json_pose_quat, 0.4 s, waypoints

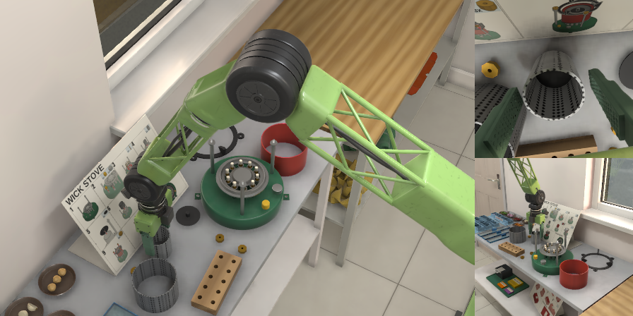R 900 164 50, 0 0 -100, 18 -98 0, 79. Base. Camera 246 886 1445, 33 -57 -75, -86 -51 0
{"arm": {"position": [0.900, 0.164, 0.050], "rotation": [0.001, -0.996, -0.090, 0.001], "gripper": 0.079}, "base": [0.000, 0.000, 0.000]}

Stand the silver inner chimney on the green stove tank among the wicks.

{"arm": {"rotation": [0.001, -0.996, -0.092, 0.000], "gripper": 0.049}, "base": [0.000, 0.001, 0.000]}
